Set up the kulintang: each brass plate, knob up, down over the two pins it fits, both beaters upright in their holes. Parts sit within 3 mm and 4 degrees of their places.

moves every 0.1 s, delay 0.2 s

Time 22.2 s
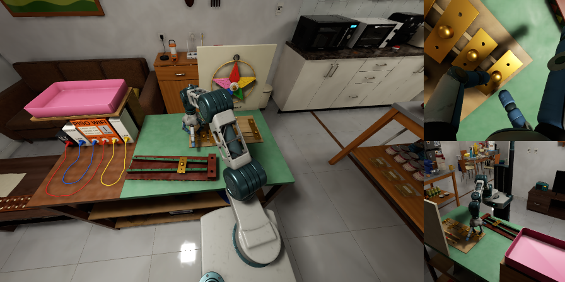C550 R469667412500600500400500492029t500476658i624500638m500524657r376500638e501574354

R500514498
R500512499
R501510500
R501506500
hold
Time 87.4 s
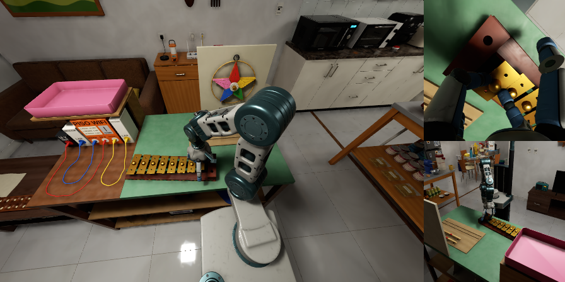C550 R484661354500600509400500502022t500480658i597500656m500521658r402500656e525550312

R500509500e498501507
R500509500e496501507
R501508501e496501507
R501505500e498501504
hold
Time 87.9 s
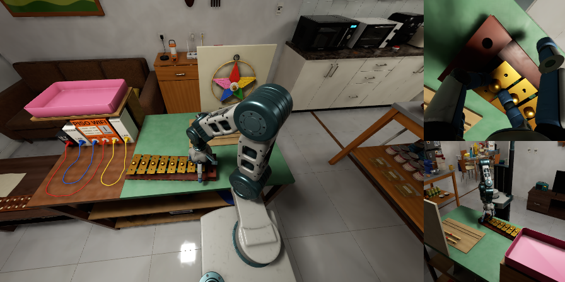C550 R484666354499600508400498502022t500480658i597500656m500521658r402500656e525550317

hold
R500500500
Rm500480490
Rt500508495i507500496m500485492r493500496
Rt500501498i518500489m500495497r483500490
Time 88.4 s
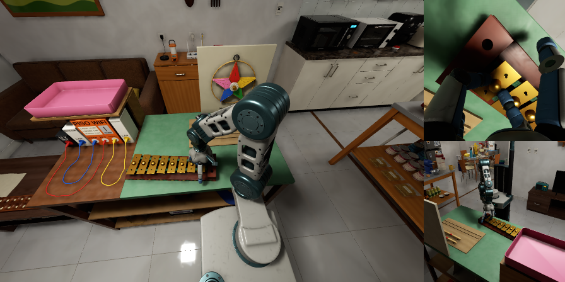C550 R484667354498600508400498502022t500480658i597500656m500521658r402500656e524550317

R500500500t500496500i518500489m500502499r480500488
Ri514500490m500503500
Rt500496501i512500491m500504500r487500490
R500499500t500499500i509500492m500502500
R500494500
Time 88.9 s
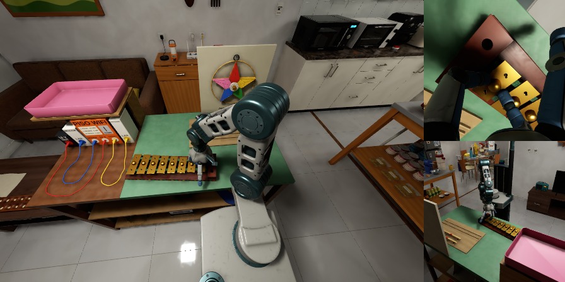C550 R484667354498600508400498502025t500478657i615500646m500522657r384500645e524550317

R500487500e512499497
R500481500
R501479500
R500482500
R500486500
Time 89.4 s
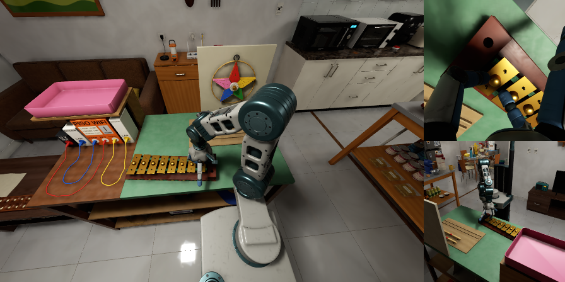C550 R484661354498600508400498502028t500476657i624500638m500524657r376500638e530550314

R500492500
hold
hold
hold
Rt500499500
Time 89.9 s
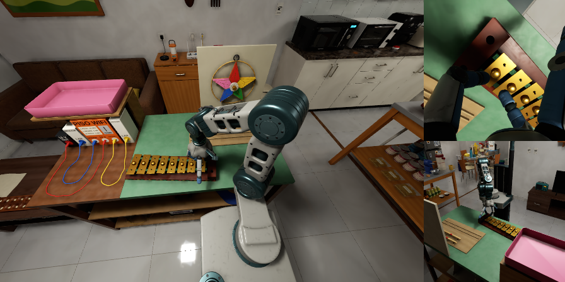C550 R484656354498600508400498502028t500476657i624500638m500524657r376500638e532550313

Rt500490504i496500504m500510504r504500504
Rt500469507i486500511m500533507r513500511
Rt500450504i476500516m500551504r524500516
Rt500449498i474500515m500555497r526500515
Rt500462494i481500510m500542494
Rt500479494m500524494
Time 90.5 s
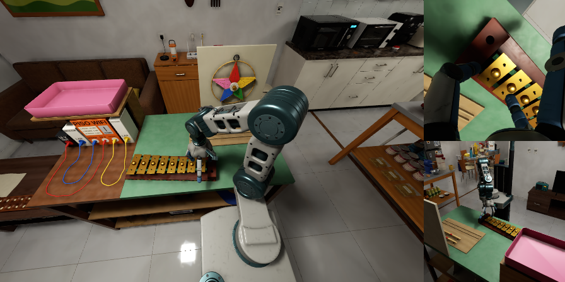C550 R484656354498600508400498502087t500446664i612500648m500552664r388500648e532550313

Rt500491497
hold
R500500501t500505500i494500501m500495500r507500501
R502498505t500512500i488500500m500488500r513500501
R504495511t500511500i489500500r512500500
